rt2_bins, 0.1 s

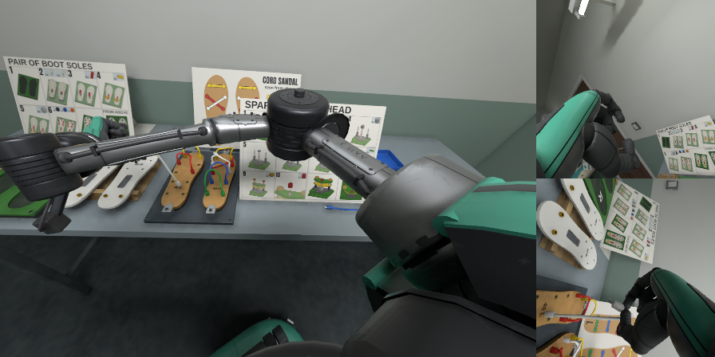R 567 27 192, 47 -67 -57, 86 51 10, 0, tips 17 38 107, 19 53 109, 7 45 63, -11 44 55, -22 42 51. L 476 233 585, 76 0 -66, -66 0 -76, 15, tips 17 -25 107, 17 -68 108, 7 -43 75, -10 -40 66, -21 -39 60. Base. Head -30 38. Camera 126 -42 455, 60 -40 -70, -50 -86 6

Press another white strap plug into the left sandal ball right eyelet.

0 136 121 123 128 128 128 255 128 128 128 128 128 128 128 128 128 128 128 128 128 128 128 128 128 128 128 128 128 214 128 128 128 128 128 128 128 128 128 128 128 128 128 128 128 128 128 128 128 128
